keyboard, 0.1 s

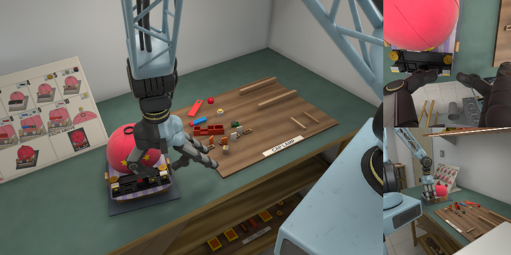R -106 570 514, -3 100 -1, 96 3 28, 40, tips 0 -33 158, 30 121 160, 0 30 160, -30 124 158. Camera 656, -4 64 77, 100 6 0

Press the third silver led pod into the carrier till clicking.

> f2 thumb 0 0 -1
